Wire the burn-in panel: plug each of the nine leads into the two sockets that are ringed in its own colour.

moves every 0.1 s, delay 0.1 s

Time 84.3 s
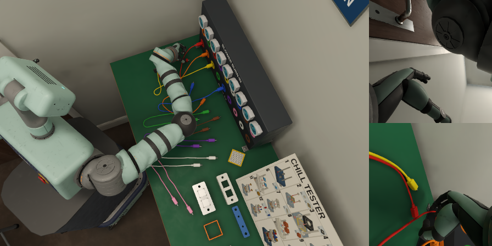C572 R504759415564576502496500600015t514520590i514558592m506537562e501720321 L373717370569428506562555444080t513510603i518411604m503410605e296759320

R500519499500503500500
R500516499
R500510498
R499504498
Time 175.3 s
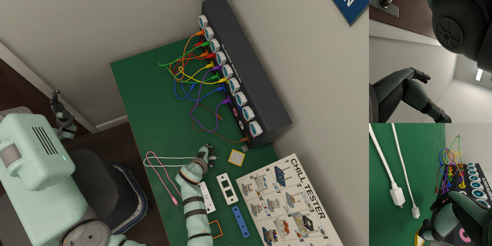C572 R532759300565576501498500600014t514520591i514558592m505536562e511699207 L394717337568428487545555430080t513510603i518411604m503410605e307759310

R499516500500501500500
R498511499
hold
hold
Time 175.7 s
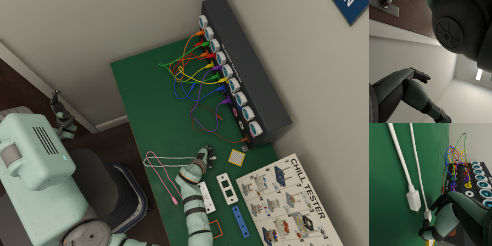C572 R531766300564577500500500600014t514520591i514558592m505536562e511703209 L395717338568428487545555430080t513510603i518411604m503410605e307759310

hold
R500499500t500505500i500495500
hold
hold
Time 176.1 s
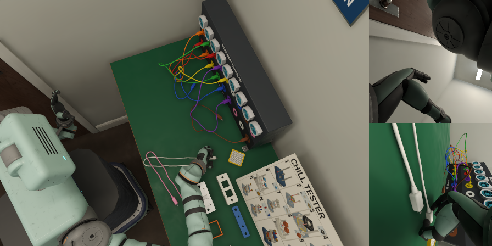C572 R532767300564576500499500600012t514522591i514556592m505536562e511704209 L394717338568428487545555430080t513510603i518411604m503410605e307759310

Ri500495500
Rt500502500i500495500
Ri501495500
Rt500502500i501495500
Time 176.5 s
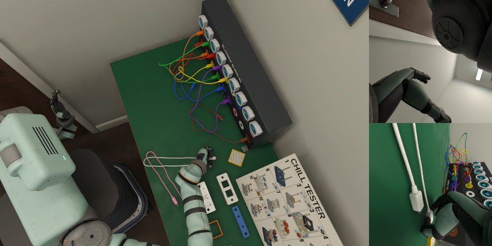C572 R532767300564576500499500600005t514526591i515550592m505536562e511704209 L394717337568428487545555430080t513510603i518411604m503410605e307759310

Rt500499499i500499499
Rt501507496i501492495m500500499
Rt502516490i503485489m500500497
Rt502517491
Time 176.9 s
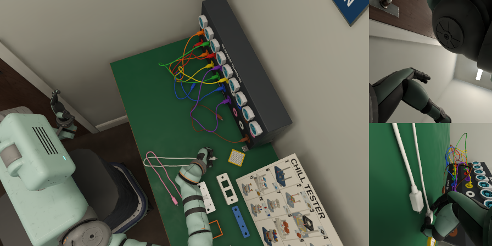C572 R532767300564576500499500600003t515526590i515548591m506536561e511704209 L394717338568428487545555430080t513510603i518411604m503410605e307759310

Rt502513494i503487493m500500497
Rt501510496i502490495m500500497
hold
Rt501510495m500500497
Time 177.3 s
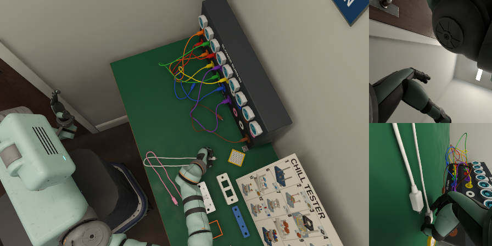C572 R532766300565576500499500600003t515527590i518548592m506536557e511703209 L394717337568428487545555430080t513510603i518411604m503410605e307759310

Rt501511494i500489493
Rt502513493i500487492m500500497
Rt502516491i500485490
Rt502512494i502489493m500500498
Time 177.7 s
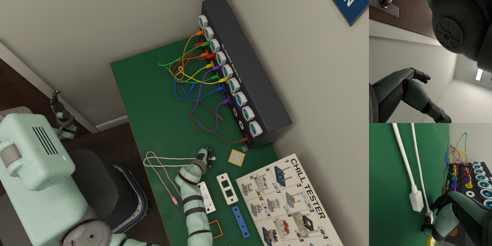C572 R532767300564577500499500600003t515527590i515548592m506537555e511704209 L394717338568428487545555430080t513510603i518411604m503410605e307759310

Rt501510495i502490494m500501498
R499495499m500501499
R499490500
R500481502500498500500
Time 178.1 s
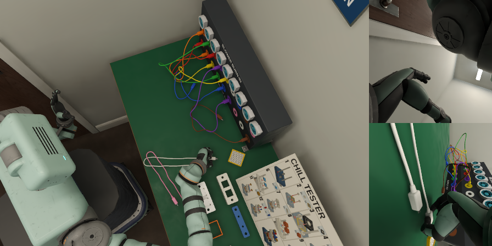C572 R532766300564576500499500600004t515527590i515548592m506537553e511703209 L394717338568428487545555430080t513510603i518411604m503410605e307759310

R501471506500495500500
R506469517500492500500
R513476532500487501500
R520486541500484501500
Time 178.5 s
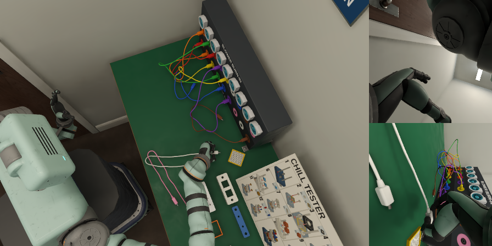C572 R534755306564577507489500599004t515527590i515548592m506537553e511697209 L394717337568428487545555430080t513510603i518411604m503410605e307759310

R525494543500483500500t502513494i503488493
R527500538500484500500t502515492i503486491
R528502529501488499500t503517490i504484489
R524501520501494499500t502519488i504483487e499500529
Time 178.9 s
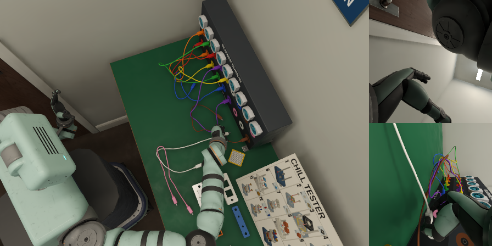C572 R545754324559578521466501594004t515527590i515548592m506537553e513693225 L395717338568428488545555430080t513510603i518411604m503410605e307759310

R517501511501498499500t503521487i505481486e500506518
R510500505t503522486i505480485e500507508
hold
R499499499t502519489i504483488m500501499
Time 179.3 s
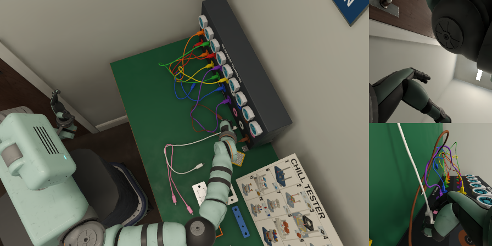C572 R552754329559577524462500593003t516527591i515548592m506537553e512694233 L394717338568428487545555430080t513510603i518411604m503410605e307759310

Rt501515492i503487491
Rt500510495i502490494
hold
hold
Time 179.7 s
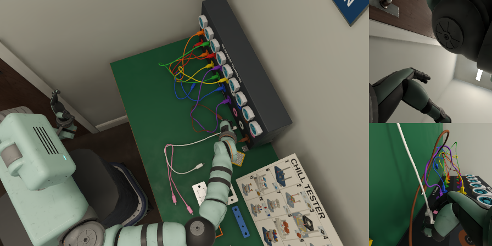C572 R552755329559577524462500593004t515527591i515548592m506538552e512694233 L394717338568428487545555430080t513510603i518411604m503410605e307759310

hold
R498499499
hold
hold
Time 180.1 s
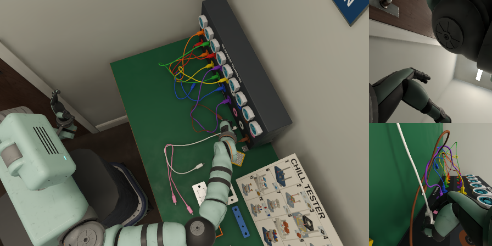C572 R552755329559577524462500593004t515527591i515548592m506538552e512694233 L394717338568428487545555430080t513510603i518411604m503410605e307759310

R501498501500500501500
R503498502
R504498503500500501500
R504498503500500502500
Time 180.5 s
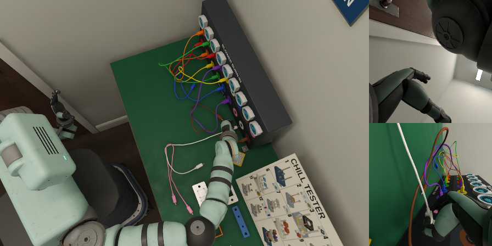C572 R553755329559577524462500593004t515527591i515548592m506538552e512695234 L394717338568428487545555430080t513510603i518411604m503410605e307759310

R505499502
R506498502
R506498501
R506498501500501499500
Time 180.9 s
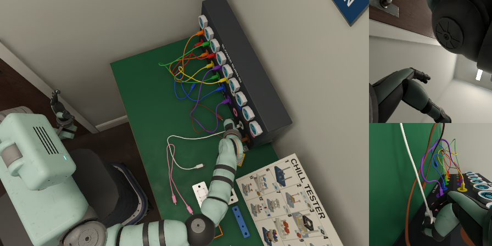C572 R556755331557579524462499593004t515527590i515548592m506538552e513699235 L394717338568428487545555430080t513510603i518411604m503410605e307759310

R508499501t501513493i502488492m500499501
R509500501t501515492i503486490
R509500500500500500500t501517491i503484489
R508499500t502519489i503483487
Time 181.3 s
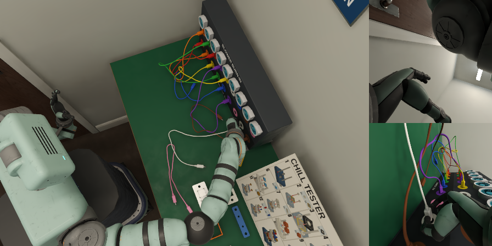C572 R558755331557578523463500593003t516527590i517548592m506538553e513701237 L394717338568428487545555430080t513510603i518411604m503410605e307759310

R506499500t502521488i504481485
Rt501521487i504480484
Ri505480484
R504499498
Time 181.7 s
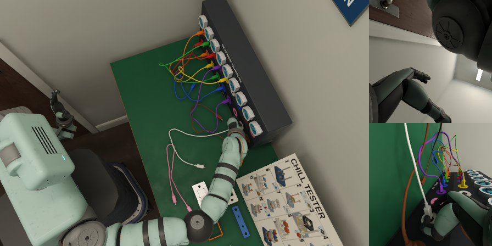C572 R559755332557578524463500593003t517527590i516548592m506537553e512702238 L394717338568428487545555430080t513510603i518411604m503410605e307759310

Rt500517491i503484489
R502499499t500506498i501494497
R500498500t500499500i500501500
Rt500498500
R499498499t500497500i500502500
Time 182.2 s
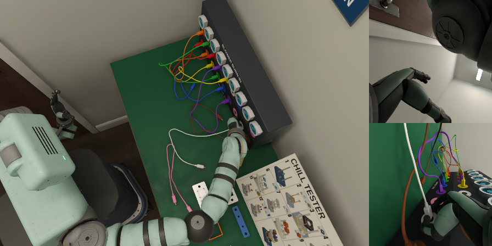C572 R559755332558578523463500593004t517527590i516549592m506537553e512702238 L394717338568428487545555430080t513510603i518411604m503410605e308759310

Rt500497500i500502500
R496498498t499494501i499507500m500500501
R490499496t498496500i499508499m500499505
R484499493t498503500i500496500m500499510
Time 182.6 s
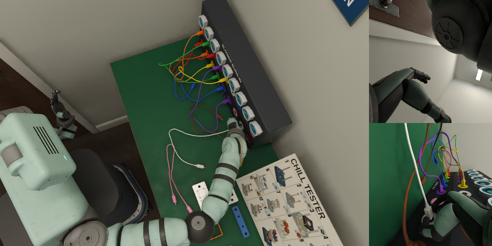C572 R558755331558578523463500593011t517522590i515553592m506537553e513701237 L394717338568428487545555430080t513510603i518411604m503410605e307759310

R485501493t498505500i500495500
R488504495i500495500e500493499
R492504497t499504500i500495500
Ri501495500
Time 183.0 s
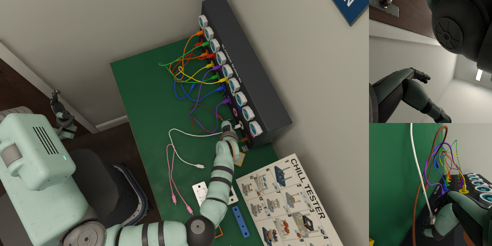C572 R553757329558578523463499593005t515526591i515550592m506536563e513696234 L394717338568428487545555430080t513510603i518411604m503410605e307759310

R499499499t500502500i501495500
Rt500502500i501495500
Rt500503500i500496499
Rt500504500
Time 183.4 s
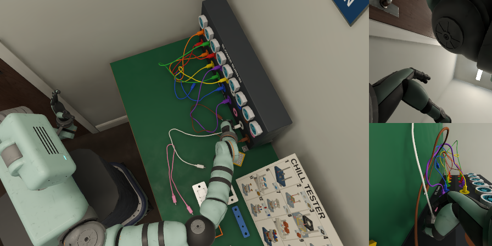C572 R553757329558578523463500593000t515528591i516545592m506536563e513696234 L394717338568428487545555430080t513510603i518411604m503410605e307759310

Rt500504500
Rt500505500i500499500
R501498500t500505500
R503497501t500505500
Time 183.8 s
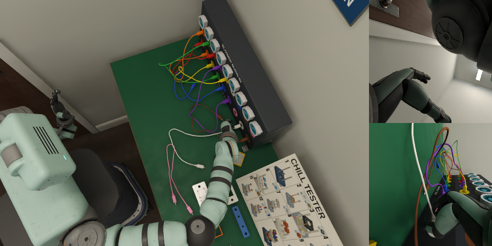C572 R553757329558578523463500593000t515533591i516543592m506536563e513696234 L394717338568428487545555430080t513510603i518411604m503410605e307759310

R504497501t500506496i501493496m500500499
R506498501t501513490i504486489m500500497
R508499501t502520484i505479482
R509499501m500500497
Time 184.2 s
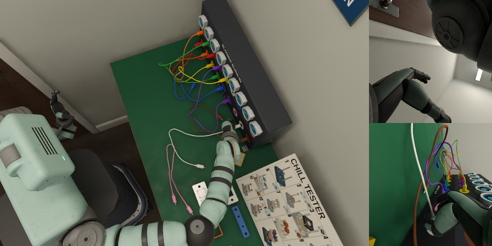C572 R554757329558578523463500593000t518535589i517542591m506536561e513698234 L394717337568428487545555430080t513510603i518411604m503410605e307759310

R509499501m500500497
R509499500
R510499500m500500497
hold
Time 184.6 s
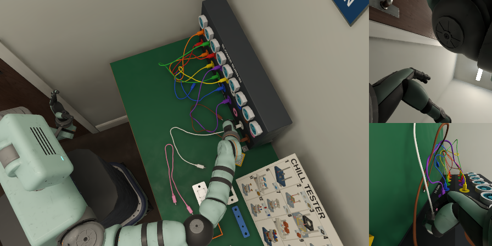C572 R555757329558578524462500593000t517535589i516542591m506537558e513700235 L393717337568428487545555430080t513510603i518411604m503410605e308760310

Rm500500497
hold
R509500500i504481484
R505499500t500513491i503488490m500500501
R501498500500500500500t498498499i500503498m500500505
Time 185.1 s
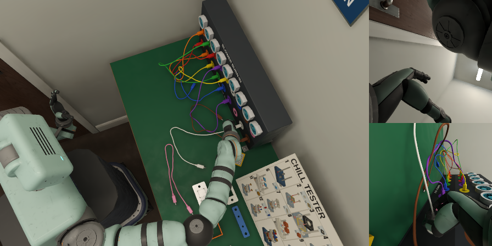C572 R555757329558578524462500593000t517535589i516542591m506537555e513700235 L394717337568428487545555430080t513510603i518411604m503410605e308760310

R500498500t497487501i498515500m499500507
R499498499t497485502i498516501m499500506
R497497498t497485503m500500504
R496497498i499507501
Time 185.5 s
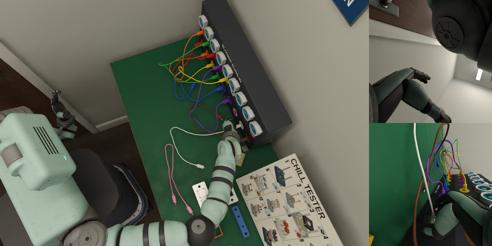C572 R555757329558578524462500593009t515525590i515555591m505536561e513699234 L395717338568428487545555430080t513510603i518411604m503410605e308760310

R494494497t499497500i499502500
R489490495
R479483492t500501500e498476493
R469478488e495466487
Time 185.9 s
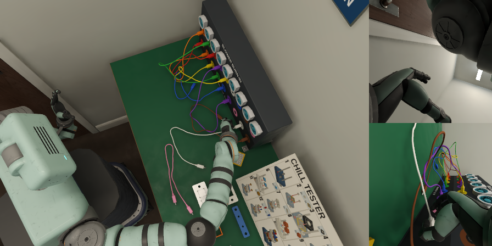C572 R551754328558578524462500593015t514520590i514559591m506536562e513695233 L395717338568428487545555430080t513510603i518411604m503410605e307759310

R464478486
R464481486
R474486489
R485489493
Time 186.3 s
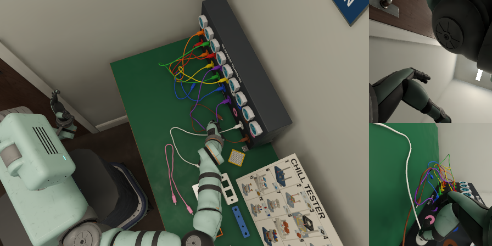C572 R537745322558578524463500593014t514521591i514559591m506536562e511683225 L394717337568428487545555430080t513510603i518411604m503410605e307759310

R493494497
R496497500500500501500
R498498500
hold
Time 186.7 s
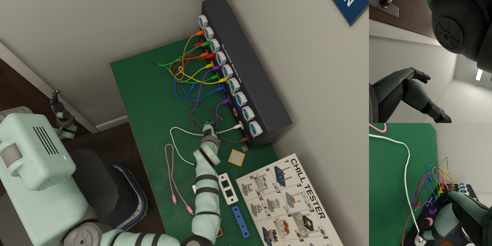C572 R534744321557578524463499593014t514521591i514559591m506536562e510682223 L394717338568428487545555430080t513510603i518411604m503410605e307759310

B500499501
B497494507
B492485518
B486475530
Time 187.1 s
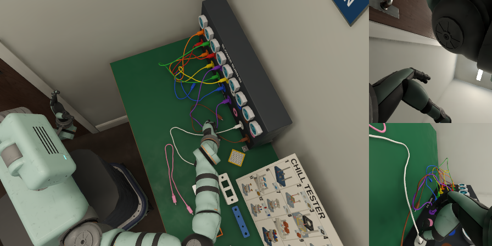C572 R534744323557579524461500592014t514521591i514559591m506536562e511682223 L393717337568428489546555430080t513510603i518411604m503410605e307759308

B481465541
B478456550
B475450558
B473446563
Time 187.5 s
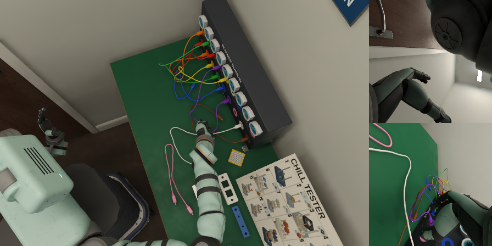C572 R526743323553578532449500586014t514521591i514559591m506536562e517681222 L385717318569428498556555438080t513510603i518411604m503410605e304759282

B473444565
B473444565
B474446562
B476451557
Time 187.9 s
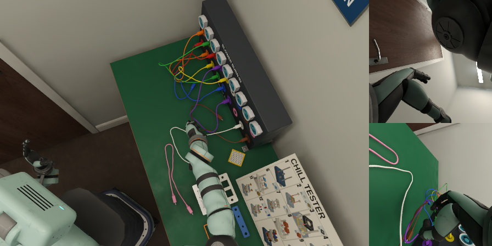C572 R515743324545578543431499572014t514521591i514559591m506536562e529682224 L379717287568428513568555452080t513510603i518411604m503410605e309759230

B479458549
B483467539
B488477527
B493487515
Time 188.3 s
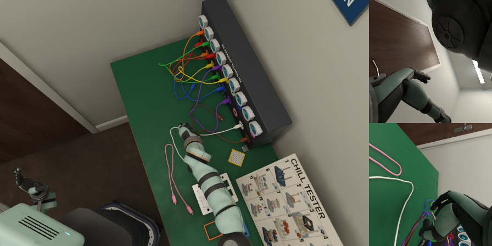C572 R509744323539578549423499563014t514521591i514559591m506536562e535682226 L379717270566428522573555461080t513510603i518411604m503410605e316760204

hold
hold
hold
hold
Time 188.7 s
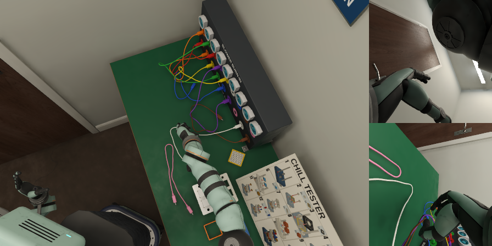C572 R508744324538578549422500562014t514521591i514559591m506536562e535682226 L378717270566428523574555461080t513510603i518411604m503410605e316760202

hold
hold
hold
hold
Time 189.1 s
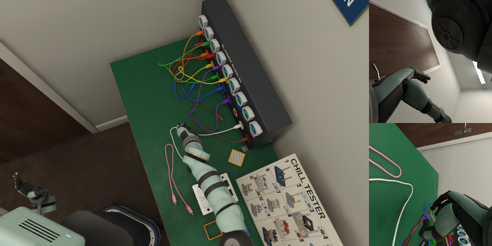C572 R508743324538578549422499562014t514521591i514559591m506536562e535682226 L378717269566428522574555461080t513510603i518411604m503410605e316759202

R498500494500503500500
R497500488500507500500
R495501481500512500500
R493502475499518499500
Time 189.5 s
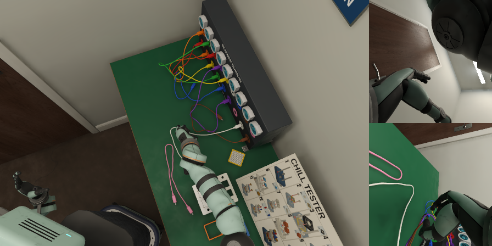C572 R508744320542579545427500568014t514521591i514559591m506536562e537683224 L378717269566428522574555461080t513510603i518411604m503410605e316759202

R493501472499524499500
R493501471500528500500
R492501472500529500500
R492501473500530499500e489495520
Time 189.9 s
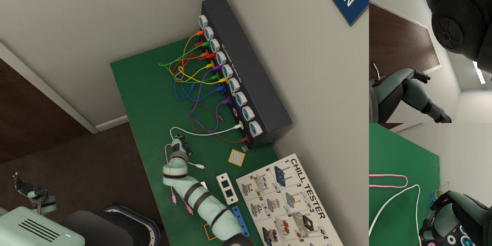C572 R505745306558578524462500593014t514521591i514559591m506536562e537685224 L378717269566428522574555461080t513510603i518411604m503410605e316759202

R493501474500530499500e485492524
R493501475499530499500e481490527
R493502475499530500500e479488527
R494502475499530500500e476485526
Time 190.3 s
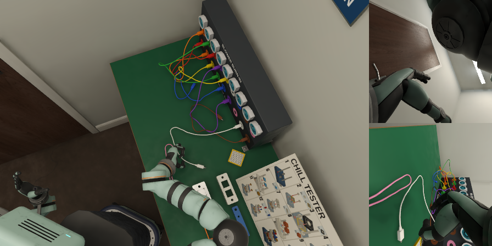C572 R502746296563578500501499600014t514521591i514559591m506536562e532682232 L378717269566428522574555461080t513510603i518411604m503410605e316759202

R494502476498530499500
R494502476498530499500
R494502475499530499500
R494502474499531499500
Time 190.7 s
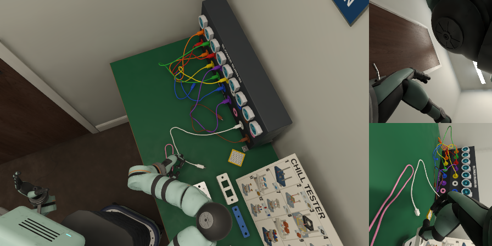C572 R499748283555577469549499587014t514521591i514559591m506536562e518673244 L378717269566428523574555461080t513510603i518411604m503410605e316760202

R494503473499531500500
R493503472499530500500
R493504471499530500500
R493506470499530500500
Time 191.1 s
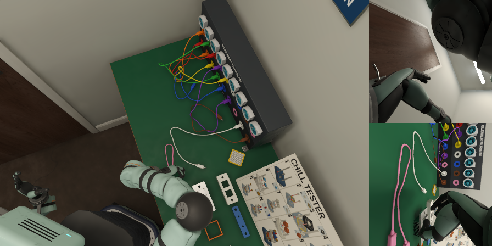C572 R496750272540577450579499562014t514521591i514559591m506536562e509667248 L378717269566428523574555461080t513510603i518411604m503410605e316760202

R493509470499527500500e490499506
R494510473499522500500e496504505
R496510481499514501500
R498509489500506501500
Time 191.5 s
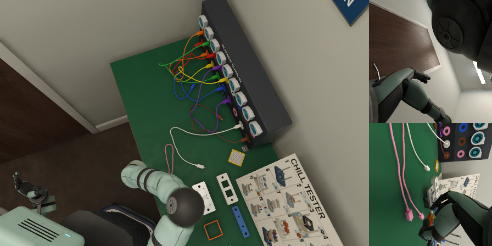C572 R493754260520577439595499530014t514521591i514559591m506536562e504665251 L378717269566428523574555461080t513510603i518411604m503410605e316759202

R499505494500502500500
hold
hold
hold
R501503500
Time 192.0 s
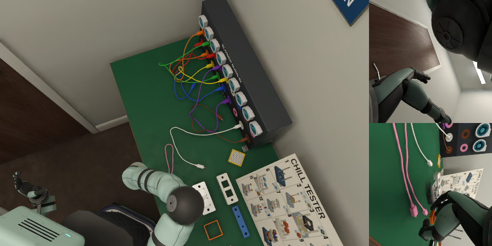C572 R493756258518577438596499527014t514521591i514559591m506536562e503667251 L378717269566428522574555461080t513510603i518411604m503410605e316759202

R502509500
R502516500500499501500
R501520501
R501517500500499500500
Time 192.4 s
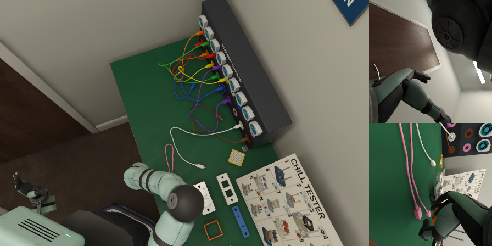C572 R493762259518577438596500528014t514521591i514559591m506536562e504672254 L378717269566428523574555461080t513510603i518411604m503410605e316759202

R501510499
R500504499
hold
hold
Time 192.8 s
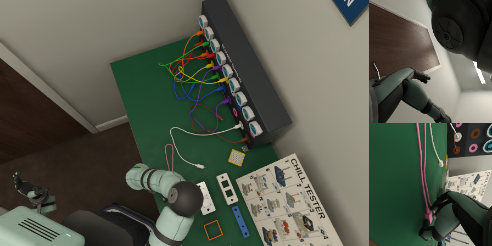C572 R493766259518576438596500529014t514521591i514559591m506536562e503675256 L378717269566428523574555461080t513510603i518411604m503410605e316759202

Rt500502500i500497500
Rt500504500i500495500
hold
Rt500503500i500495500
